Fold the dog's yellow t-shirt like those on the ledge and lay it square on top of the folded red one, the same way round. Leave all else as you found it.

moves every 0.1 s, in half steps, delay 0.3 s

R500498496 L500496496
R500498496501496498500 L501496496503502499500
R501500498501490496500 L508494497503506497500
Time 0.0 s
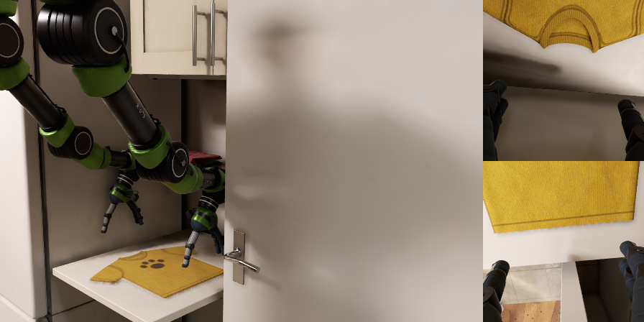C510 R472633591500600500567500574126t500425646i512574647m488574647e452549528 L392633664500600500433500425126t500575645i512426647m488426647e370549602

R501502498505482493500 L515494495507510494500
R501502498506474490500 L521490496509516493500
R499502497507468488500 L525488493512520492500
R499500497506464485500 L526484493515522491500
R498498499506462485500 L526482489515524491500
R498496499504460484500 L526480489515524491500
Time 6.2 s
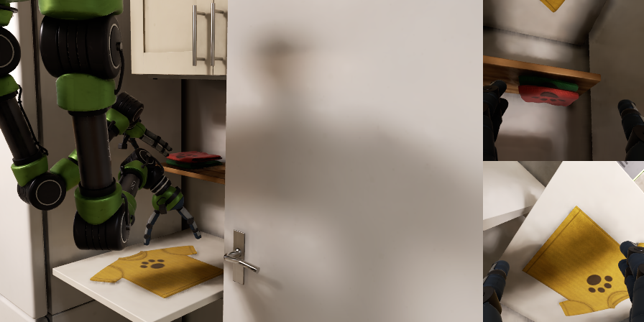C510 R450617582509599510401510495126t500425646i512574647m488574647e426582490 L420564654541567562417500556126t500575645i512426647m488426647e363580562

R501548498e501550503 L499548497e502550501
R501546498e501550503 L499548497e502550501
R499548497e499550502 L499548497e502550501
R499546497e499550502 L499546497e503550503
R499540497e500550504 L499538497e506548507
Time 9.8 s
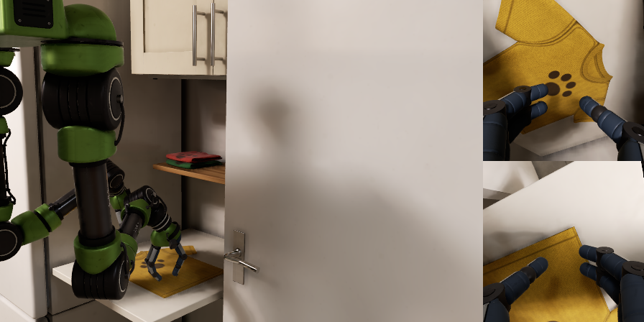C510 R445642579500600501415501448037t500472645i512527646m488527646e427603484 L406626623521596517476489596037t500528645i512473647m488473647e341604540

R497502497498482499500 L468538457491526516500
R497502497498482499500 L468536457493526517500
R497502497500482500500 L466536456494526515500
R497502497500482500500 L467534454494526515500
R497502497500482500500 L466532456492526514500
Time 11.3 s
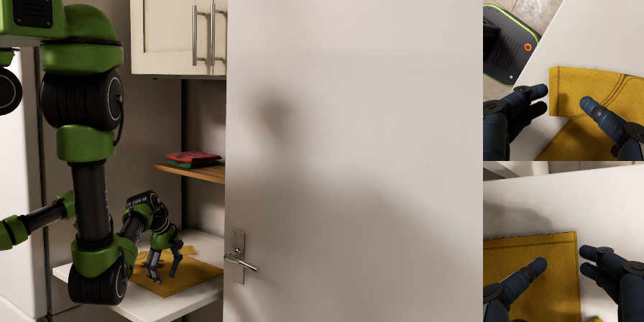C510 R444643578500600500434500425038t500472646i512527646m488527646e427604480 L391643602500600500521500598038t500528645i512473647m488473647e326601525

R502516501 L502516501
R504520501 L504520501500498500500
R503524503 L502524501
R504524501 L504526501
R502526501 L502526501
R503526499 L502526501500498500500
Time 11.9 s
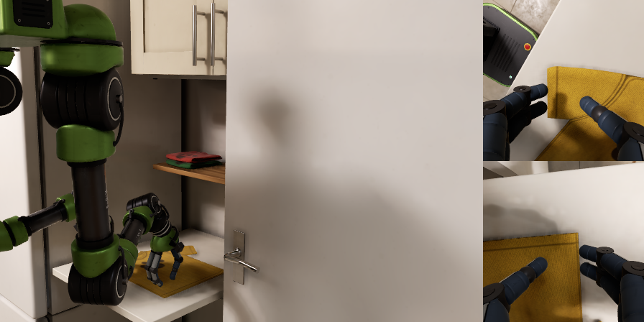C510 R445646578500600500434500425038t500472646i512527646m488527646e427604480 L391646603500600500520500598038t500528645i512473647m488473647e326601526

R501526498 L501526498
R501524498 L501524498
R499520497 L499520497
R499516497 L499516497
R499510497
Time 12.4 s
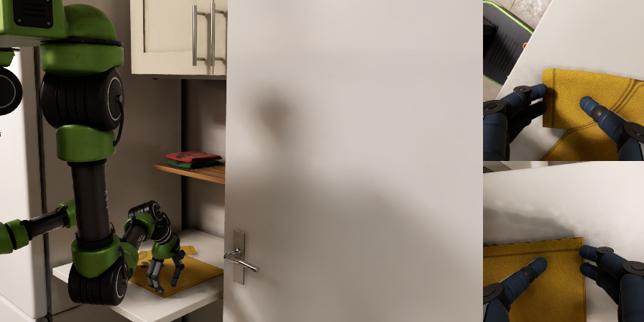C510 R445652579500600500434500425038t500472646i512527646m488527646e427604480 L392652603500600500519500598038t500528645i512473647m488473647e326601526

hold
hold
R498508499497500501500t500504500i500497500m500497500 Lt500496500i500503500m500504500
Ri500496500m500496500 L498506499t500495500i500504500
R499506497t500504500 Lm500504500
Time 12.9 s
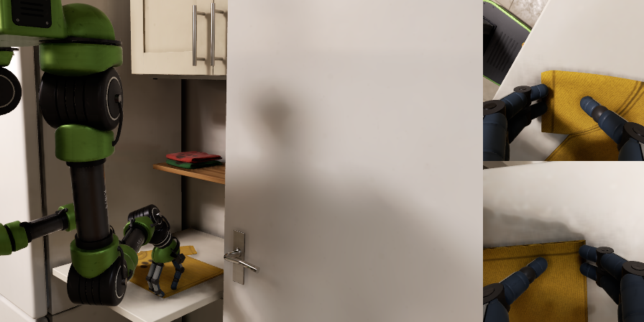C510 R445654579500600501434501425037t500472645i512526646m488526646e427604480 L392654603500600500519500598038t500529645i512474646m488474646e327601526

Rt500504500i500496500m500496500 L498504499t500495500i500504500m500504500
Rt500504500i500496500m500496500 Lt500495500i500504500m500504500
Rt500504501 Lt500495500m500504500
Rt500504501i500496501m500496501 Lt500495500i500504500m500504500
Rt500504501 Lt500496500m500504500
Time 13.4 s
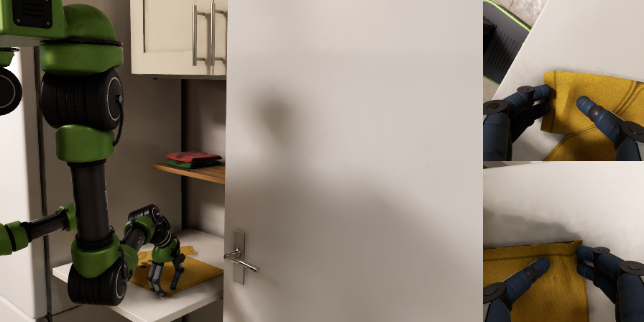C510 R446654579500600500434501425028t500476645i512521646m488521646e427604480 L392654603500600500519500598027t500523645i512479646m488479646e326601526

Rt500505500i500496500m500496500 Lt500496501i500503501m500504501
Rt500506500i500495500m500495500 Lt500496501i500503501m500504501
Rt500506500i500495500m500495500 Lt500495500i500504500m500504500
R499506497t500505500i500495500m500495500 Lt500494500i500505500m500505500
Rt500505500i500495500m500495500 Lt500494500i500505500m500505500
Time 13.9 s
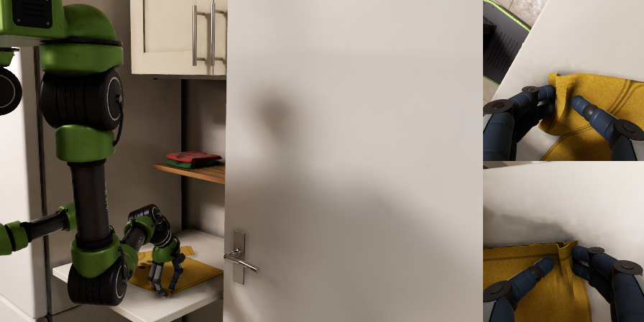C510 R446653579500600501434501425017t500482646i512516647m488516647e427604480 L392653603500600500519500598016t500517646i512483647m488484647e326601526

Rt500505500i500495500m500495500 Lt500495500i500504500m500505500
Rt500505500i500495500m500495500 Lt500494500i500505500m500505500
Rt500505500i500495500m500495500 Lt500495500i500505500m500505500
Rt500505500i500495500m500495500 Lt500495500m500505500
Rt500505500i500494500m500494500 Lt500499500i500505500m500506500
